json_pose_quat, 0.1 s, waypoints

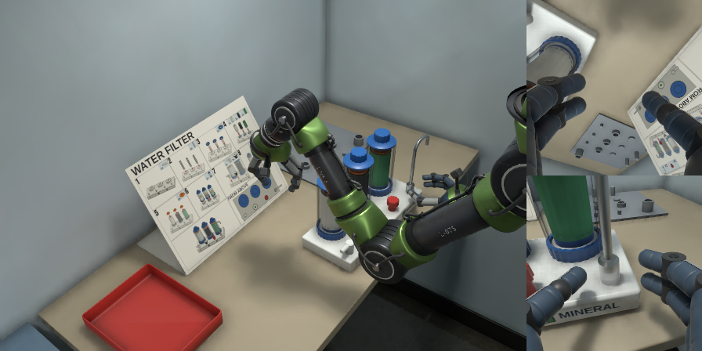R 426 -129 867, 96 -16 -23, -15 -99 5, 46, tips 0 -33 145, 12 29 146, -12 31 147. L 611 227 1015, 4 -21 -98, 90 43 -6, 49, tips 0 34 146, 12 -33 146, -12 -32 147. Base. Camera -61 941 1774, 57 -56 -60, -73 -68 -6
{"right": {"position": [0.426, -0.129, 0.867], "rotation": [0.068, 0.783, -0.045, 0.617], "gripper": 0.046, "thumb": [0.000, -0.033, 0.145], "index": [0.012, 0.029, 0.146], "middle": [-0.012, 0.031, 0.147]}, "left": {"position": [0.611, 0.227, 1.015], "rotation": [0.072, 0.528, 0.842, -0.081], "gripper": 0.049, "thumb": [0.000, 0.034, 0.146], "index": [0.012, -0.033, 0.146], "middle": [-0.012, -0.032, 0.147]}, "base": [0.000, 0.000, 0.000]}

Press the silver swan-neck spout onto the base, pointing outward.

{"right": {"position": [0.394, -0.138, 0.888], "rotation": [0.068, 0.782, -0.045, 0.618], "gripper": 0.050, "thumb": [0.000, -0.036, 0.145], "index": [0.012, 0.032, 0.146], "middle": [-0.012, 0.033, 0.147]}, "left": {"position": [0.610, 0.227, 1.015], "rotation": [0.071, 0.528, 0.843, -0.079], "gripper": 0.050, "index": [0.012, -0.033, 0.147], "middle": [-0.012, -0.033, 0.147]}, "base": [0.001, 0.000, 0.000]}
